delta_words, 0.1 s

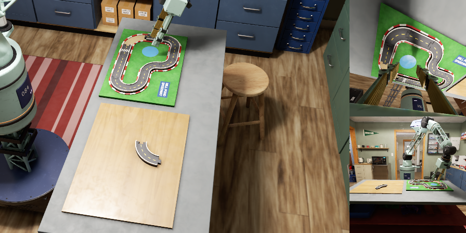R -26 1169 1557, -38 92 -12, 14 -7 -99, 66. Camera 1262, 4 74 67, 100 -5 0

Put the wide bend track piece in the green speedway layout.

R left 2 up 7 near 48 tipnear 4 ccw 10 tipright 2
